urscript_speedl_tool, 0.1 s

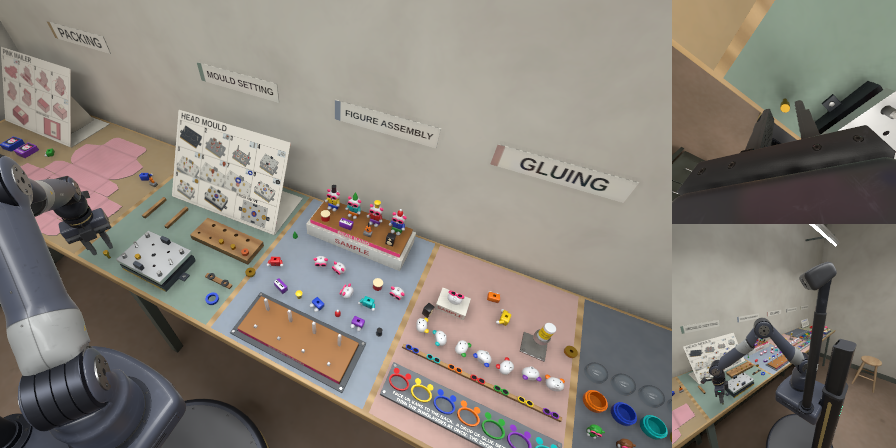R -691 883 708, 0 100 0, 84 0 54, 33. Base. Camera 1736, 0 74 67, 100 0 0

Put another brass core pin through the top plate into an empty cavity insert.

speedl(in_tool([-0.013, 0.006, 0.040, 0.00, 0.00, 0.00]), a=5)
rq_move(178)
set_base([0.000, 0.000, 0.00])
